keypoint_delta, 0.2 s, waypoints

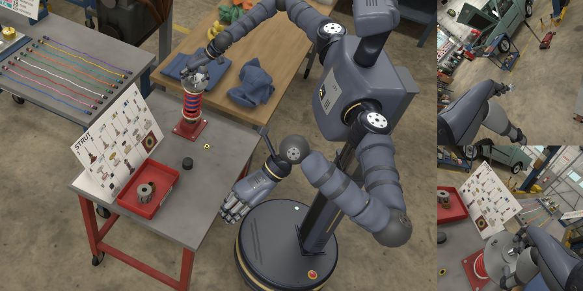R 38 1222 1401, 1 100 -6, -100 1 -8, 36, tips 15 13 109, 15 83 109, 6 44 73, -10 41 62, -22 39 57. L 172 961 625, 0 100 0, 87 0 50, 96, tips 15 12 123, 21 -106 124, 4 -106 125, -13 -107 122, -28 -104 102. Base. Camera 1512, 9 76 65, 99 -11 0

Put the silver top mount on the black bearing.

R500486501505501501496501500t498497502i499499500m500500505r500500502l500500502 L499500500 B500500500
